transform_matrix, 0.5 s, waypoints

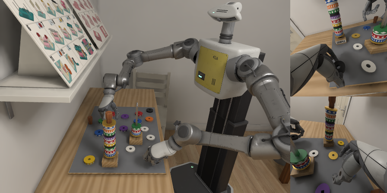R 654 -85 965, -24 26 -94, 80 60 -4, 41, tips 13 11 130, 16 91 131, 7 47 80, -11 44 71. L 533 202 906, -8 -33 -94, -99 13 4, 26, tips 15 -20 122, 17 -78 123, 7 -47 72, -11 -44 64. Base. Camera 882 816 1569, -38 -82 -44, -92 40 5
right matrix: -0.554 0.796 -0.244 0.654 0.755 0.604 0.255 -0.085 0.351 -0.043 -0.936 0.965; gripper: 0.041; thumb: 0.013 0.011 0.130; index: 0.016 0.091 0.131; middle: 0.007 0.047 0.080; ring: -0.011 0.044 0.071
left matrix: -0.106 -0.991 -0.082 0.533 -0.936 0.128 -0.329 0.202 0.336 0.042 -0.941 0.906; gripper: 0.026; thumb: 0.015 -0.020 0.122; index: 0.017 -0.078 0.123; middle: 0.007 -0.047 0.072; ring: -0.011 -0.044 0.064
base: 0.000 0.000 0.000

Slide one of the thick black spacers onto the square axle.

right matrix: -0.555 0.796 -0.242 0.654 0.756 0.604 0.253 -0.085 0.348 -0.043 -0.937 0.965; gripper: 0.042; thumb: 0.012 0.011 0.130; index: 0.016 0.091 0.132
left matrix: -0.223 -0.967 -0.123 0.550 -0.914 0.252 -0.317 0.141 0.338 0.042 -0.940 1.006; gripper: 0.012; thumb: 0.014 -0.029 0.120; index: 0.018 -0.068 0.120; middle: 0.007 -0.048 0.068; ring: -0.011 -0.046 0.060
